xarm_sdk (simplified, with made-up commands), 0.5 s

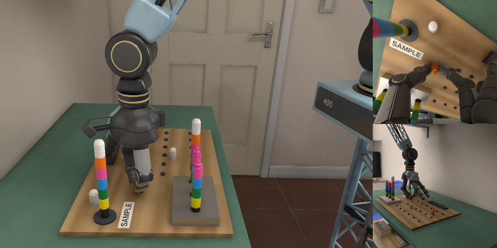R 652 -2 41, 1 -3 -100, 25 -97 3, 14, tips 0 -20 175, 30 121 159, 0 17 177, -30 120 161. Camera 679 599 425, -20 -90 -39, -98 21 3
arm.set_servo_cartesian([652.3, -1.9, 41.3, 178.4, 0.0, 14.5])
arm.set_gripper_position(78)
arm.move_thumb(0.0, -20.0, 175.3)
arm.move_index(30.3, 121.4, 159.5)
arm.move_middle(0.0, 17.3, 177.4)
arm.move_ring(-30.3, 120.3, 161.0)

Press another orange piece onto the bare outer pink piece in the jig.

arm.set_servo_cartesian([644.3, 30.7, 110.9, 178.4, -0.1, 19.5])
arm.set_gripper_position(1)
arm.move_thumb(0.0, -13.0, 173.3)
arm.move_index(30.3, 106.5, 169.9)
arm.move_middle(0.0, 7.4, 173.6)
arm.move_ring(-30.3, 107.9, 169.9)
